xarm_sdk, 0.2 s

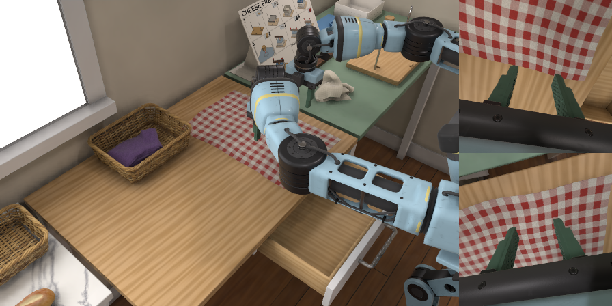R 656 -145 904, -1 1 -100, -100 0 1, 50. L 624 89 905, 0 -1 -100, -100 -1 0, 49. Base. Camera 121 850 1687, 47 -56 -68, -77 -64 0
right.set_servo_cartesian([656.0, -144.6, 904.1, 179.4, 0.4, -90.0])
right.set_gripper_position(387)
left.set_servo_cartesian([624.0, 89.2, 904.6, 179.8, -0.3, -89.4])
left.set_gripper_position(375)
base.move(0.0, 0.0, 0.0)

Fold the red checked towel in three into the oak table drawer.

right.set_servo_cartesian([660.3, -140.9, 897.9, 179.5, 0.4, -89.9])
left.set_servo_cartesian([656.4, 96.8, 901.3, 180.4, -0.1, -89.4])
base.move(0.0, -0.2, 0.0)
